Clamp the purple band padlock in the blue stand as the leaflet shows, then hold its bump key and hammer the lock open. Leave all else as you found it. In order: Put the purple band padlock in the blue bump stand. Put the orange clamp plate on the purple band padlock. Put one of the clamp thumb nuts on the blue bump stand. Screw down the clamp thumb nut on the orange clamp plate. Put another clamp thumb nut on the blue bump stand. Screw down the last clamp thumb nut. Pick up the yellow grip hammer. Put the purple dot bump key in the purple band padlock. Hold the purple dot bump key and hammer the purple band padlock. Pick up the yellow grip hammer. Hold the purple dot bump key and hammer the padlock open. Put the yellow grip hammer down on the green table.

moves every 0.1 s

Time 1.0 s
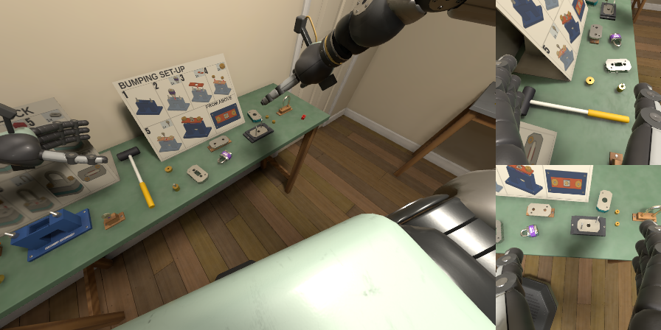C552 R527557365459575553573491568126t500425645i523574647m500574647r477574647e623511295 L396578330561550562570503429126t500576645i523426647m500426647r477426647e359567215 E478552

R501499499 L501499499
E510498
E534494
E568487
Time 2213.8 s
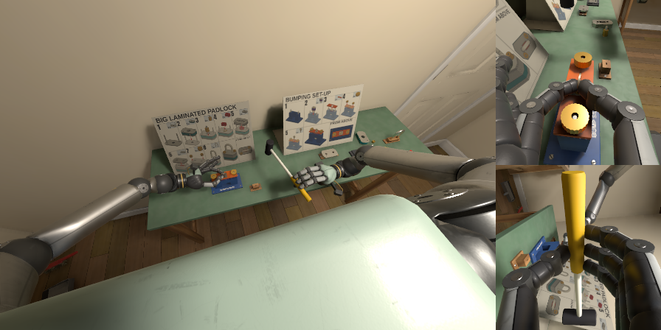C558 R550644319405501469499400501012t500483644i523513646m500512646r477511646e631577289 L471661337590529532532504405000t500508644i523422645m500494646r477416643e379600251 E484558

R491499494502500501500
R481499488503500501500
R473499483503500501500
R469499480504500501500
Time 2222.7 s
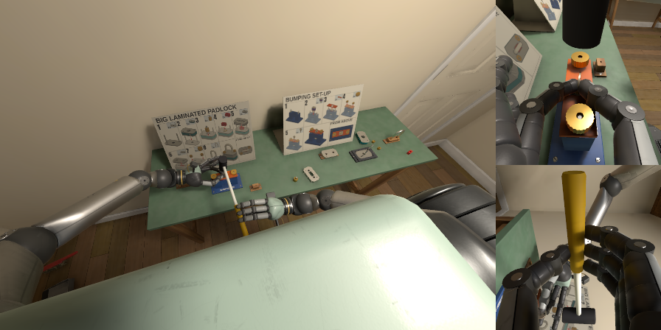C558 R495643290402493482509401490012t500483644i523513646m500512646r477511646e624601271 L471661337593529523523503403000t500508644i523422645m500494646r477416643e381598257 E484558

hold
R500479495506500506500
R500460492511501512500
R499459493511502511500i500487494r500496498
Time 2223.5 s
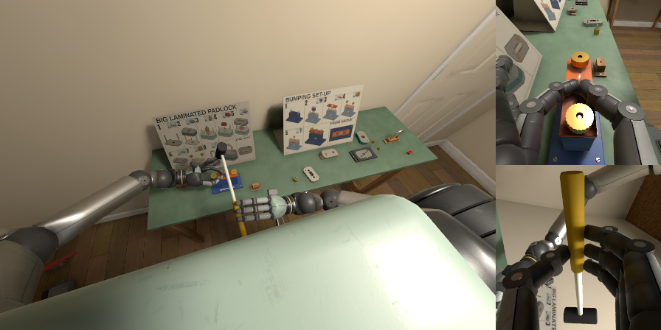C558 R495631288403483483520404479012t500483644i523513645m500512646r477512646e627597270 L471661338593529523523503403000t500508644i523422645m500494646r477416643e381598257 E484558

R505604510471496479500
R499559503484498488500i500489496r500493498
R488452492513501509500
R489423488521502513500
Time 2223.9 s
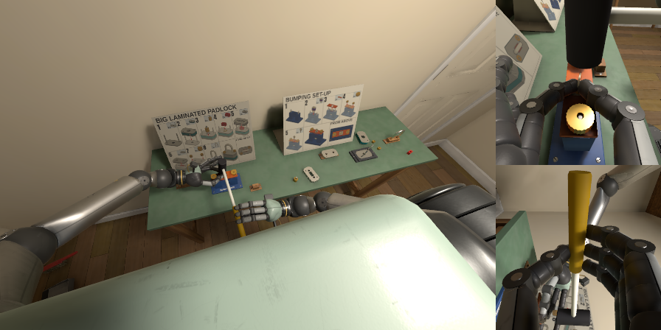C558 R493638288402487482516402486012t500483644i523514646m500513646r477511646e622604270 L471661337593529523523503403000t500508644i523422645m500494646r477416643e381598257 E484558

R502479498507500502500i500485494r500497499
R511528506494499493500i500489495r500493497
R508524506494500495500
R502507502498500498500
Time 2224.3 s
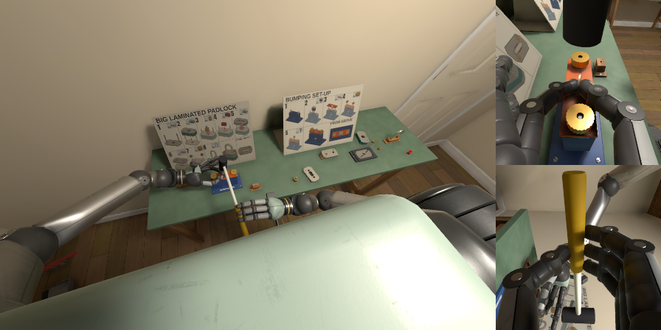C558 R495643290402491482510401490012t500483644i523513646m500512646r477511646e623601270 L471661337593529523523503403000t500508644i523422645m500494646r477416643e381598257 E484558

Rr500495499
hold
hold
R501479495505501506500
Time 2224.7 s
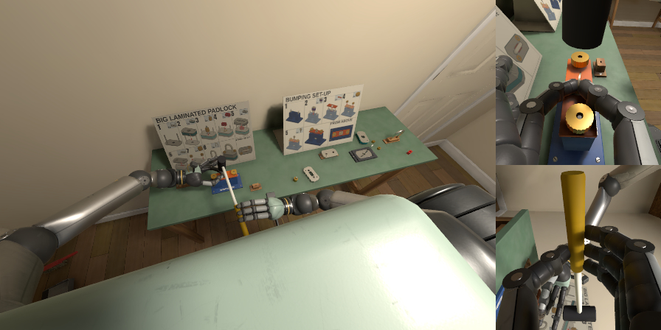C558 R495642290402491482511401489012t500483644i523513646m500512646r477511646e623601271 L471661338593529523523503403000t500508644i523422645m500494646r477416643e381598257 E484558

R501460492510503511500
R499460493511503510500
R497470496509502507500
R498483499505501504500
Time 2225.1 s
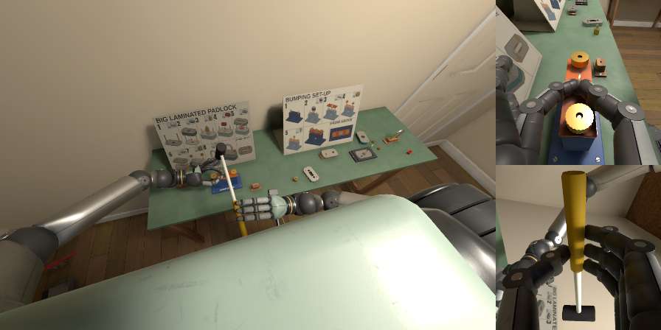C558 R495627288403481484522406476012t500483644i523513646m500512646r477511647e627597269 L471661338593529523523504403000t500508644i523422645m500494646r477416643e381598257 E484558

R500503500499500500500
R502555504485498490500
R504605509471496480500
R499556503484498489500m500488495r500493497
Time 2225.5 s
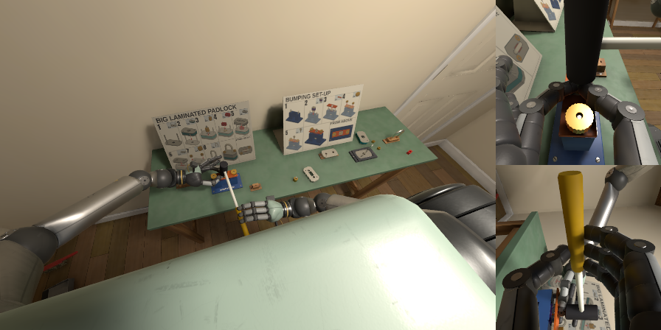C558 R496654291402493484506400502012t500483644i523511645m500512646r477514647e621605270 L471661338593529523523504403000t500508644i523422645m500494646r477416643e381598257 E484558

R488452492514502509500
R489424488522502513500i500491497r500490496
R502479497506500502500i500486495r500496499
R510529506492499492500i500489496r500493498
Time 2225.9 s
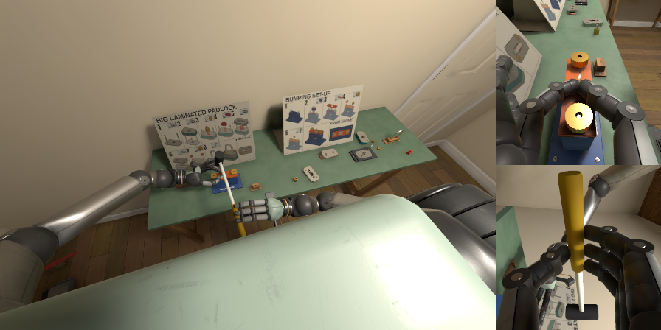C558 R494639289402488484514402487012t500483644i523513646m500513646r477511646e624601270 L471661338593529523523504403000t500508644i523422645m500494646r477416643e381598258 E484558

R507524506
R502507502
hold
hold
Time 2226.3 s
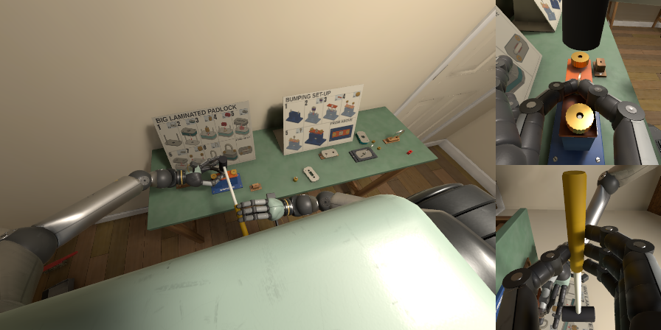C558 R495643290402491484511401491012t500483644i523513646m500513646r477511646e623602270 L471661338593529523523503403000t500508644i523422645m500494646r477416643e381598257 E484558

hold
L500499500500503500500
L500499500500505500500
hold
